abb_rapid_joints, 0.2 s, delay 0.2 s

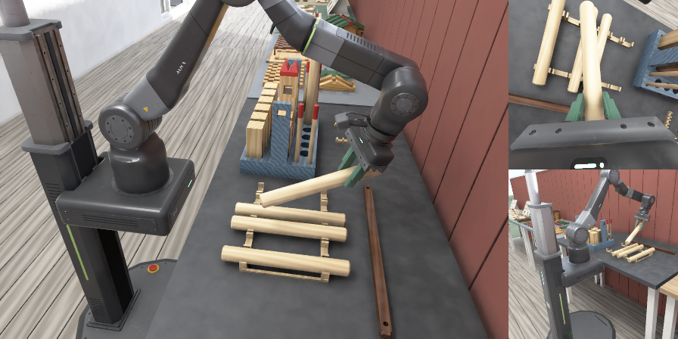R joints 4 47 62 8 88 -27, 592 -67 996, -30 16 -94, -34 90 26, 33. Torso joints 477. Base. Camera 479 -756 1454, -12 82 -56, 99 15 1
MoveAbsJ [3.7,47.4,62.4,8.2,88.2,-27.5], vmax, fine, tool0;
g_MoveTo 32.9;
Set_torso [477.2];
Set_base [0.0,0.0,0.0];

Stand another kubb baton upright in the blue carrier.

MoveAbsJ [-0.5,48.3,55.1,17.4,88.4,-37.3], vmax, fine, tool0;
g_MoveTo 23.0;
Set_base [0.0,-0.1,0.0];
